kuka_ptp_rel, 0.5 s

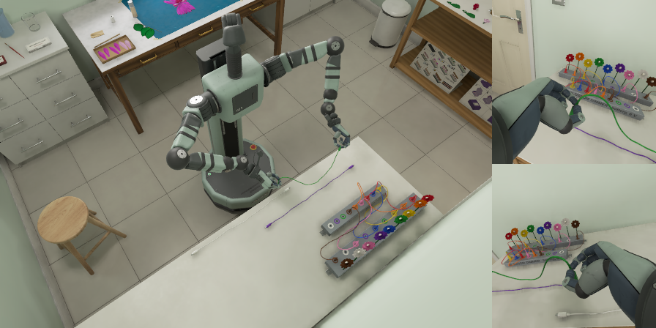R joints 107 51 45 128 -10 42 -12, 509 -77 172, 31 81 -50, 93 -35 1, 0, tips 15 30 90, 16 44 92, 6 37 55, -8 36 49. L joints 136 61 6 124 -19 34 -6, 537 264 169, 55 -67 -50, -77 -64 0, 0, tips 14 -31 90, 16 -45 92, 5 -37 55, -9 -35 49. Torso joints 683. Base. Camera 1030 -593 1570, -42 27 -86, 58 82 -3

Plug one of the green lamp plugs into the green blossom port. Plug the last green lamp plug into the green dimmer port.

R: PTP_REL {A1 0.14, A2 0.35, A3 -0.07, A4 0.69, A5 -0.23, A6 0.40, A7 -0.45}
R: GRIP(0.6)
L: PTP_REL {A1 0.72, A2 0.52, A3 -0.51, A4 0.66, A5 -0.11, A6 0.18, A7 -0.62}
SET_base({forward 115.1, left 4.4, turn_left 0.14})
